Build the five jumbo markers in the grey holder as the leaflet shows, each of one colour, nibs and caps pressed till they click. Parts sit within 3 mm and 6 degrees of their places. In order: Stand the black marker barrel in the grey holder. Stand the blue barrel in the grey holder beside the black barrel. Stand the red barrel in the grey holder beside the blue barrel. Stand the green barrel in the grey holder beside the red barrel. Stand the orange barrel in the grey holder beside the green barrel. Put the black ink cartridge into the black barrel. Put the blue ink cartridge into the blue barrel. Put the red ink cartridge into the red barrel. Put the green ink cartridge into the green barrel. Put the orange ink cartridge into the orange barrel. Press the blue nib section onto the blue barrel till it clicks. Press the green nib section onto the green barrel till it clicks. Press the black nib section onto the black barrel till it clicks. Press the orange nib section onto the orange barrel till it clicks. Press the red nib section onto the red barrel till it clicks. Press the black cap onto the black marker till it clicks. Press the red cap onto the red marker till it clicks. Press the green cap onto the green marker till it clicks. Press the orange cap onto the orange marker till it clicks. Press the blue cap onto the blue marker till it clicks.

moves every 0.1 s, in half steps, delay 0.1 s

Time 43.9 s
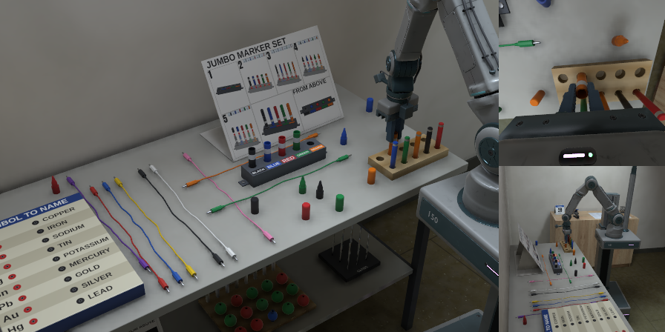C535 R599744632500600500584500554019e604611584

R492444502
R465432505
R431444508
R405468513
R394490514
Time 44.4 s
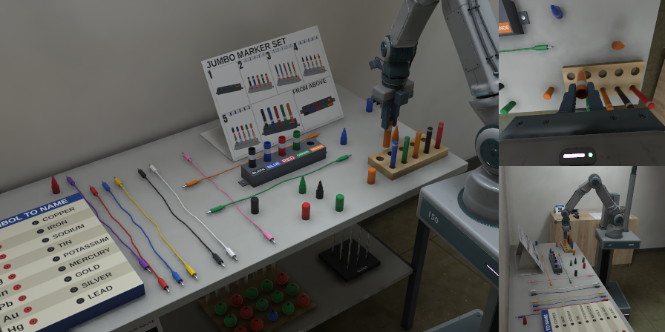C535 R592732633500600500584500554019e602606577

R390504515
R389504516
R389504516
R389502516
R392504515501502502500
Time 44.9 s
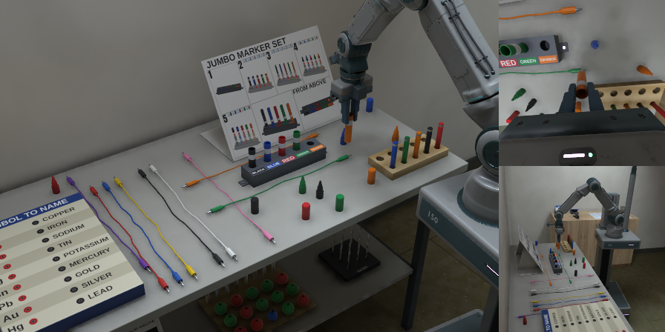C535 R565731637501600500584500554019e589613577

R398502514
R421502510
R444502508500500500500
R473502504
hold
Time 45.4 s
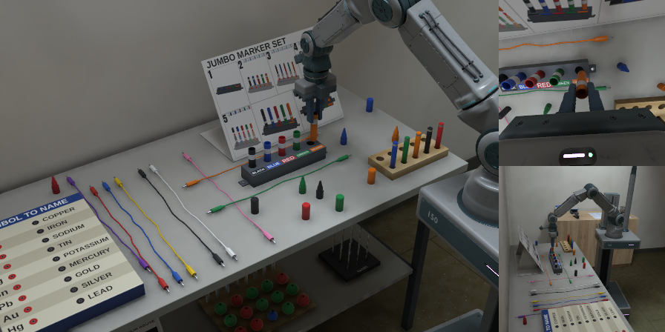C535 R542732640500600500585500553019e578623578

R500498500
hold
hold
hold
R503508501
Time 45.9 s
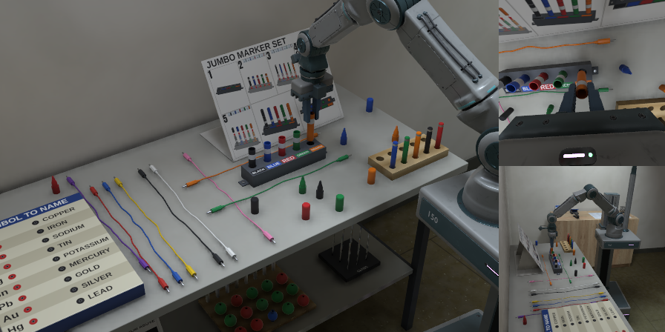C535 R541732641500600500585500553019e578623578

R503518501
R503522501
R500520500
R500522500
R500528500
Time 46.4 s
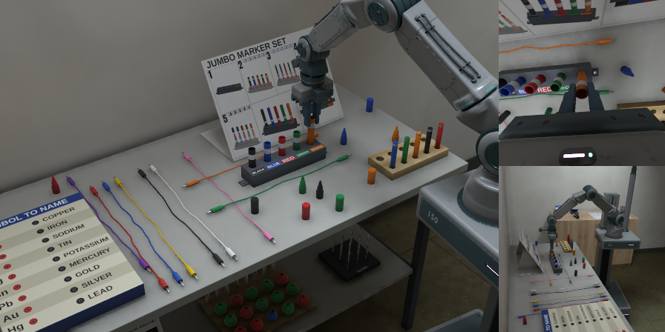C535 R541736641500600500585500553019e577625579

R500532500
R500528500
R502522499
R500514500
hold
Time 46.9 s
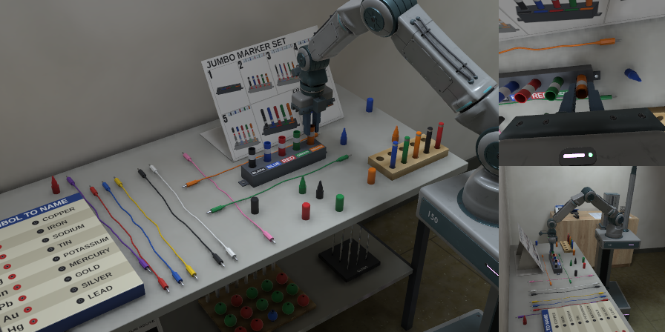C535 R541743641500600500585500553019e575629581

hold
R500502500500500500513
hold
hold
hold
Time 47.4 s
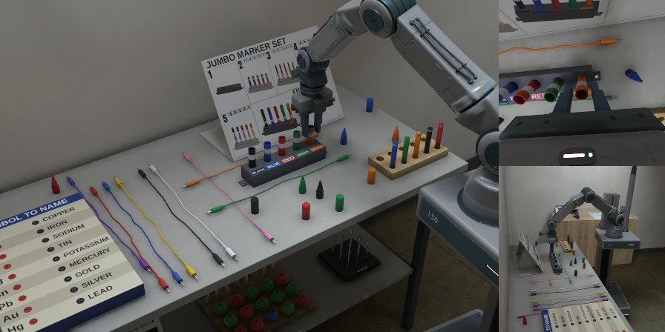C535 R541744641500600500585500553032e575629581

R500492500
R500462500
R506430499
R530412497
R557418495
R587448493
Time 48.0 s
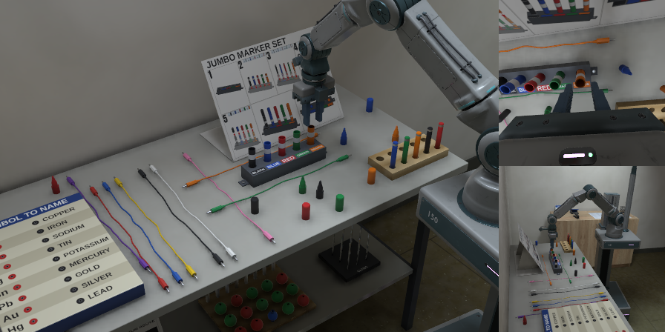C535 R543732640500600500585500553032e579622578

R606480491
R614502489
R617508490
R617512490
R617512490500498500500
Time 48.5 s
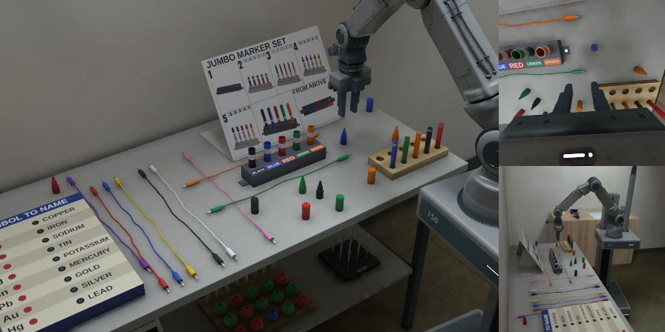C535 R569726638500600500585500553032e592610575

R615512491
R617510490
R617512490
R615512491
R613512492
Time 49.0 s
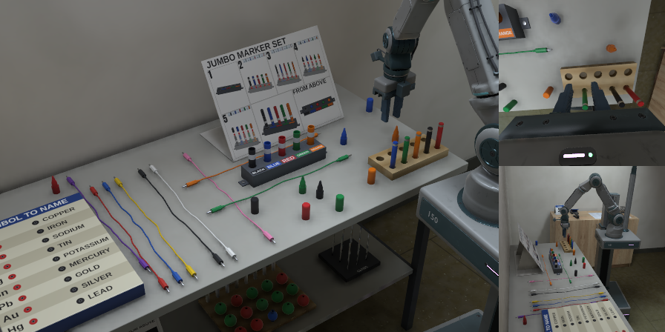C535 R599729635500600500584500554032e606605577

R607510492
R585508494
R559504495
R530502497
hold
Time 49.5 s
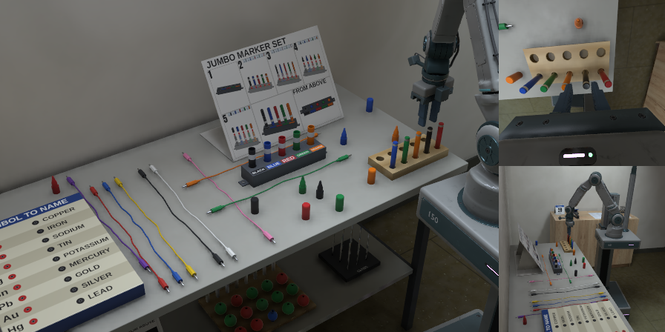C535 R622732633500600500584500554032e617603580

hold
hold
R502520499e507508515
R502536499
R502538499
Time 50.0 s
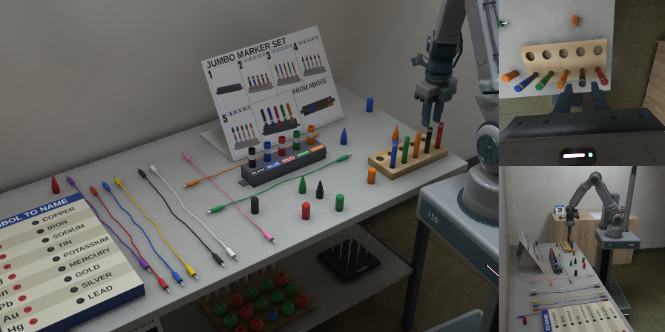C535 R623733633500600500584500554032e618603581

R500524500
hold
R500504500
hold
R500500500500500500468
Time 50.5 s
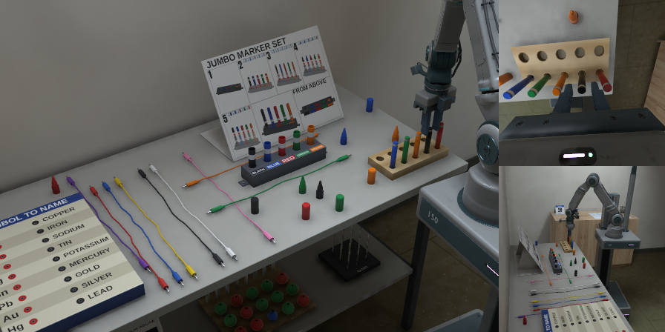C535 R624739633500600500584500554032e618606585

hold
hold
hold
hold
hold
R500470500
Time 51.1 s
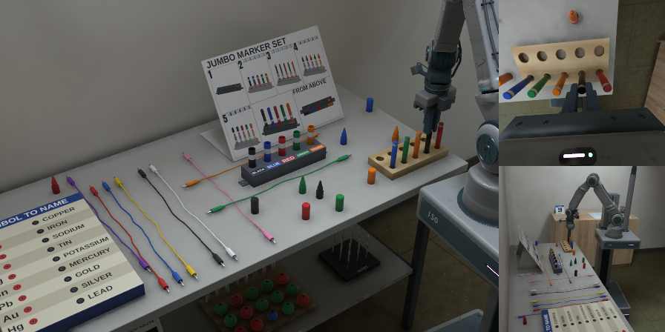C535 R624739633500600500584500554013e618606585

R500438500
R500406500
R495396498
R477396498
R455408492
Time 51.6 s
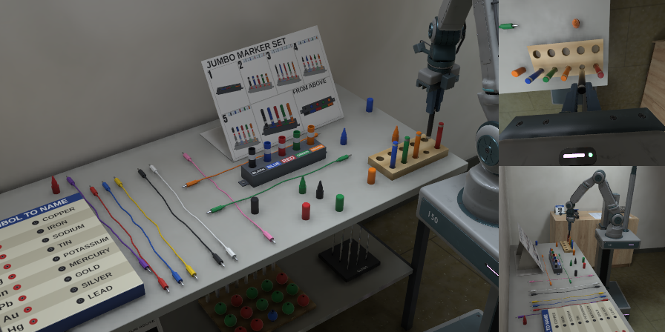C535 R623720633500600500584500554013e620599573

R425436486
R404468483
R390492481
R385502480
R385506480
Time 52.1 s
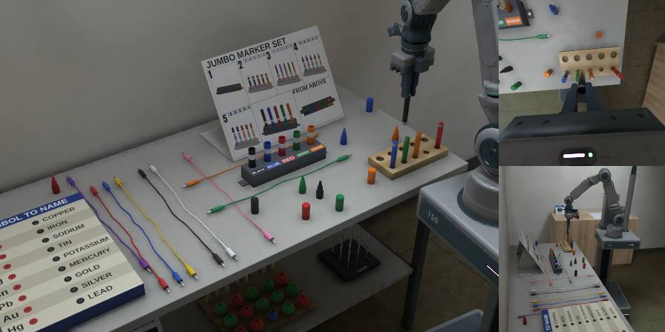C535 R601708629501600500584499554013e616595562

R388504481
R388504481
R387504480
R387506480
R387506480
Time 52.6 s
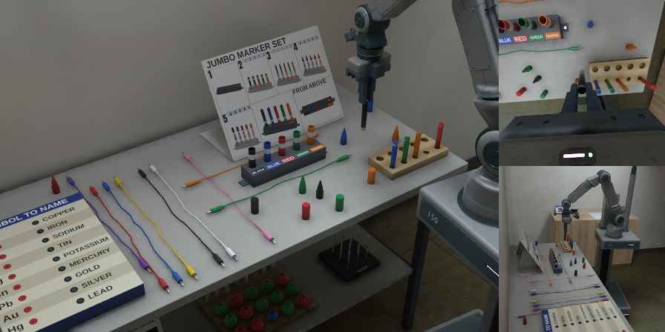C535 R572710625501600500584500554013e605598562

R387506480
R387506480
R388504481
R388504481
R388504481
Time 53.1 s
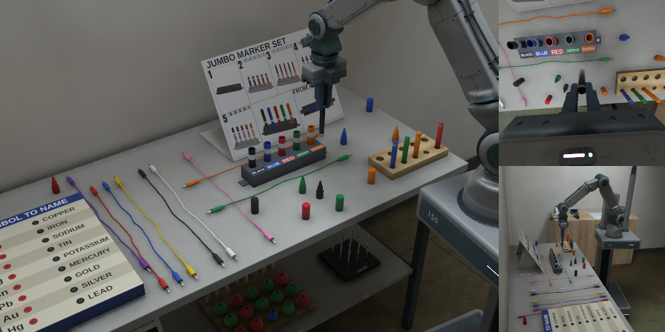C535 R544711620500600500584500554013e591604562

R387506480
R388506481
R388506481e442550507
R388504481e444554508
R395504482
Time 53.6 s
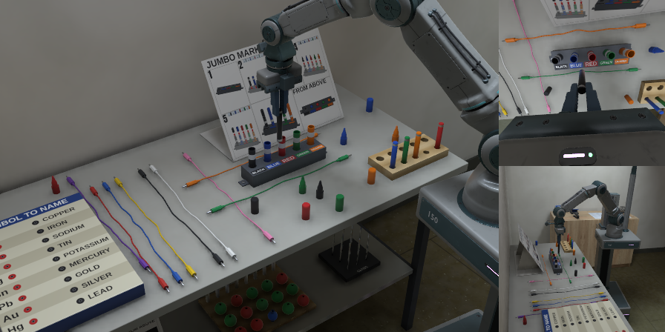C535 R515712616500600500584500554013e576615563

R418504485
R445504490500502500500
R472500497
hold
R499500498
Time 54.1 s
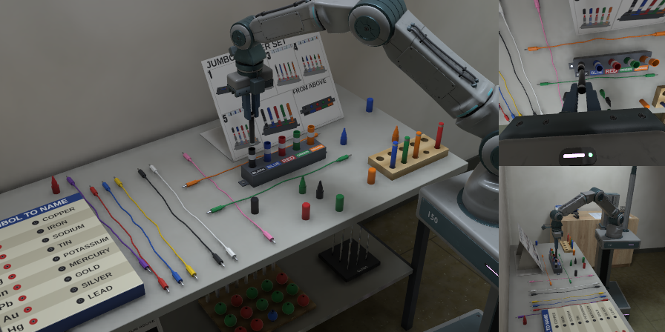C535 R499713614501600500585500553013e566626564

hold
hold
hold
R498508501
R496516502
R498522501
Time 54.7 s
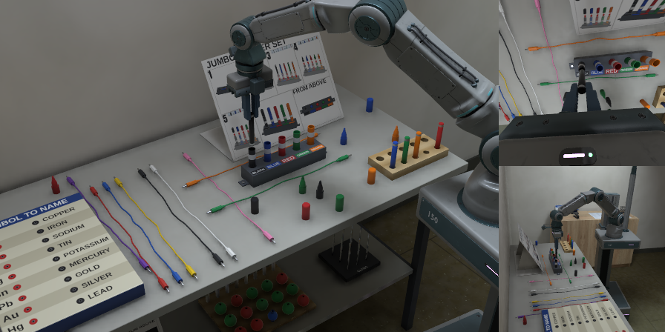C535 R499713613500600500585500553013e566626564

R500524500
R502536499
R500550500
R500566500
R500572500
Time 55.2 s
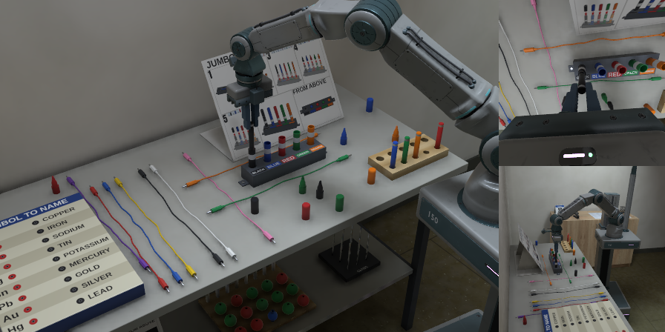C535 R499722614501600500585500553013e564629565

R500564500
R500550500
R500532500
R502520499
R500508500
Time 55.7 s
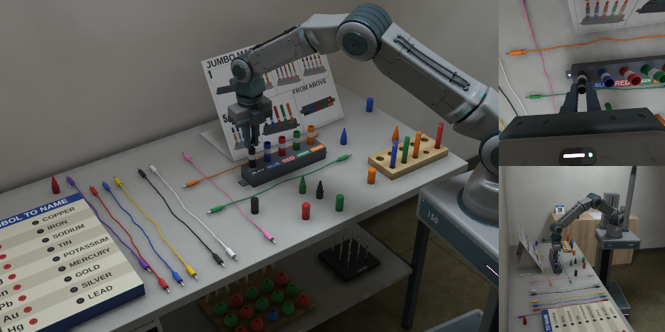C535 R499736613501600500585500553013e560636567

hold
R500502500
hold
hold
R500502500500500500519
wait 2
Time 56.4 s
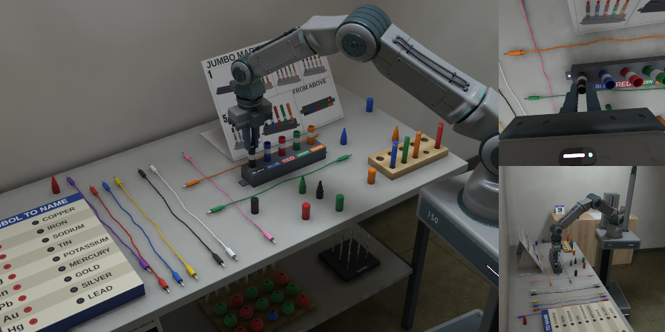C535 R499737614500600500585500553015e560636567

hold
R502480499
R502450499
R518426501
R545424501
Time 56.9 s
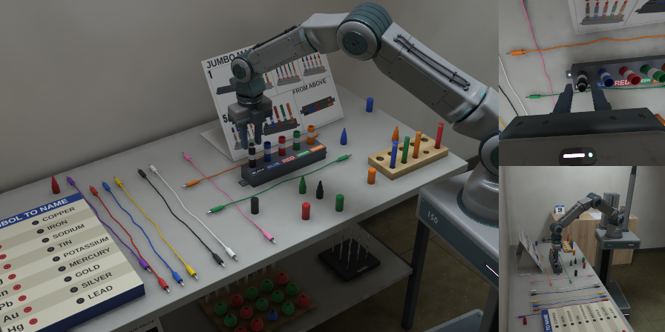C535 R499733613501600500585500553032e561634566

R574442503
R594470503
R603496503
R607510503
R607512503500498500500
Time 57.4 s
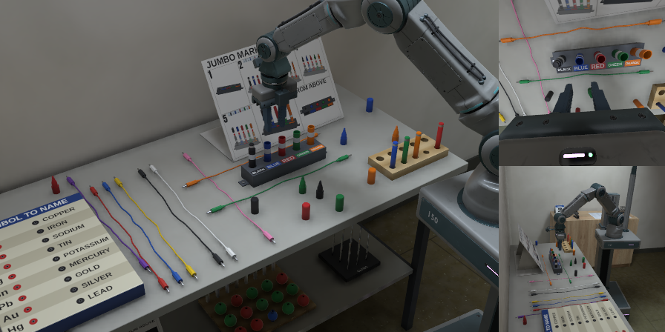C535 R517722614500600500585500553032e573618564

R607512503
R607512503
R607514503
R607514503
R607512503
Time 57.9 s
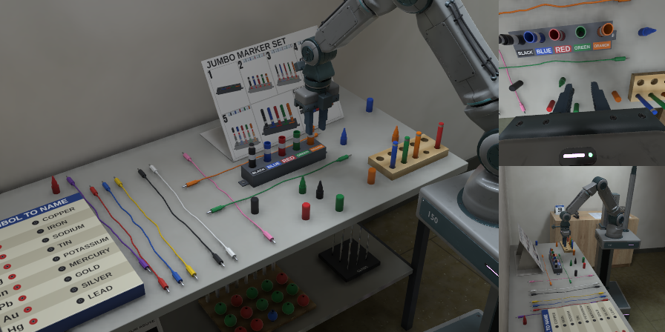C535 R544725614500600500584500554032e586608564

R607512503
R605512504
R605514504
R605514504
R605512504
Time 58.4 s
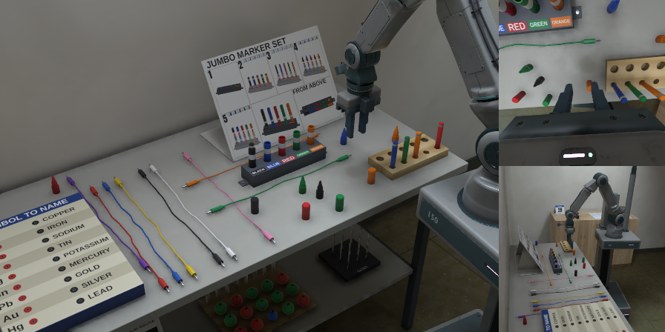C535 R571729615500600500584500554032e598602565

R603512503
R587510502
R563508502
R536504501
R515502500
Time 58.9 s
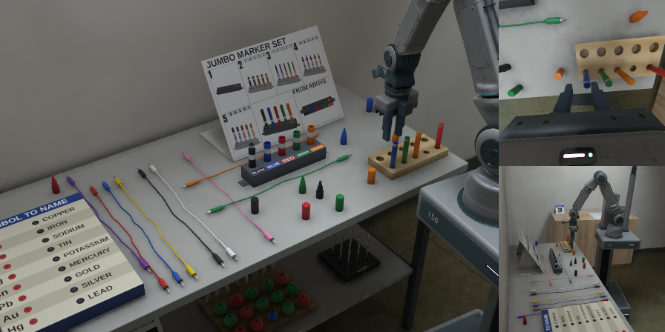C535 R594732615500600500584500554032e608599568

R504500500
hold
hold
R498518501
R496536500
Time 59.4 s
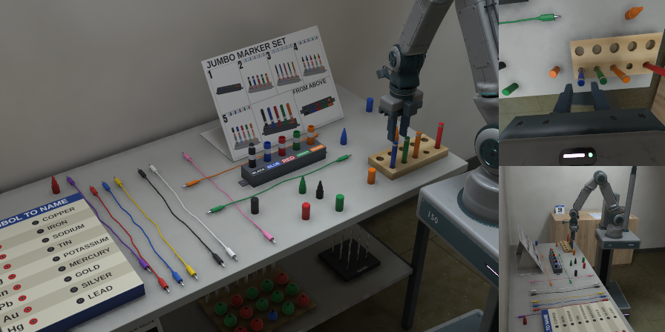C535 R596733615500600500584500554032e608600569

R497538499
R500524500
R502510499
R500504500
hold
